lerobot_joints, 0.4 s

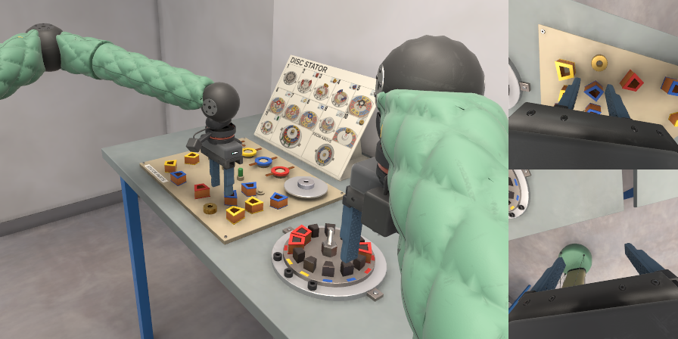R joints 107 76 -85 121 -75 106 -132, 586 -430 1124, 0 0 -100, 0 -100 0, 110. L joints 102 45 -104 110 95 -81 -114, 736 171 925, 0 0 -100, -4 100 -1, 46. Torso joints 586. Camera 245 -657 1437, 52 73 -44, 82 -57 2
{"right_j1.pos": 107.4, "right_j2.pos": 75.8, "right_j3.pos": -85.0, "right_j4.pos": 121.4, "right_j5.pos": -74.9, "right_j6.pos": 106.0, "right_j7.pos": -132.0, "right_grip.pos": 100, "left_j1.pos": 101.6, "left_j2.pos": 45.1, "left_j3.pos": -104.3, "left_j4.pos": 109.9, "left_j5.pos": 95.3, "left_j6.pos": -80.9, "left_j7.pos": -114.5, "left_grip.pos": 42, "t1.pos": 586.0}

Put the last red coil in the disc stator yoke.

{"right_j1.pos": 107.3, "right_j2.pos": 75.8, "right_j3.pos": -85.1, "right_j4.pos": 121.2, "right_j5.pos": -75.0, "right_j6.pos": 106.0, "right_j7.pos": -132.3, "right_grip.pos": 100, "left_j1.pos": 102.0, "left_j2.pos": 52.7, "left_j3.pos": -105.0, "left_j4.pos": 111.6, "left_j5.pos": 94.4, "left_j6.pos": -82.4, "left_j7.pos": -134.7, "left_grip.pos": 42, "t1.pos": 586.1}
